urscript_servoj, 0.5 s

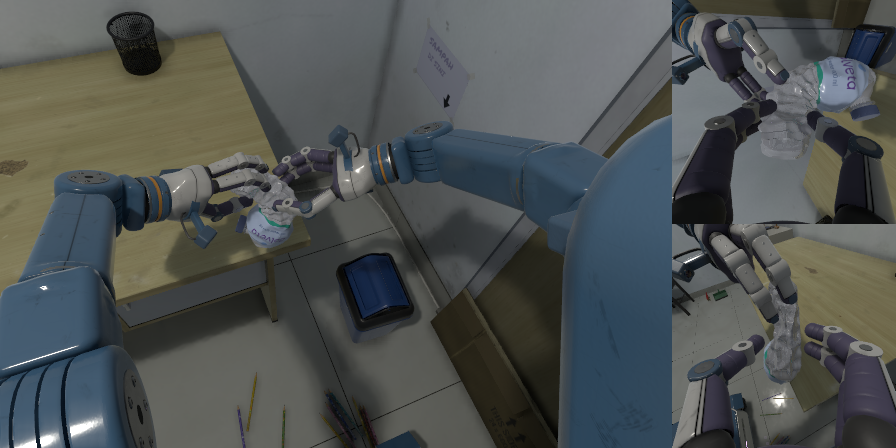R joints 142 1 91 81 -59 -27, 652 -31 920, 32 85 -42, 91 -39 -11, 44, tips 0 -30 145, 12 31 146, -12 31 146. L joints 137 -1 78 72 -66 -123, 663 14 930, 18 -87 -47, 4 48 -88, 41, tips 0 34 145, 12 -16 147, -12 -32 146. Torso joints 509. Camera 249 102 1500, 46 -27 -85, -38 -92 9
servoj([2.4779, 0.0125, 1.5882, 1.4197, -1.0314, -0.4637]) # right
rq_move(166) # right
set_thumb([0.000, -0.030, 0.145]) # right
set_index([0.012, 0.031, 0.146]) # right
set_middle([-0.012, 0.031, 0.146]) # right
servoj([2.3940, -0.0185, 1.3587, 1.2560, -1.1536, -2.1395]) # left
rq_move(173) # left
set_thumb([0.000, 0.034, 0.145]) # left
set_index([0.012, -0.016, 0.147]) # left
set_middle([-0.012, -0.032, 0.146]) # left
set_torso([0.509])

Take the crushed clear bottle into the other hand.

servoj([2.4552, -0.0325, 1.5789, 1.4859, -1.0231, -0.4912]) # right
rq_move(156) # right
set_thumb([0.000, -0.034, 0.146]) # right
set_index([0.012, 0.032, 0.147]) # right
set_middle([-0.012, 0.032, 0.147]) # right
rq_move(207) # left
set_thumb([0.000, 0.023, 0.143]) # left
set_index([0.012, -0.013, 0.146]) # left
set_middle([-0.012, -0.021, 0.144]) # left
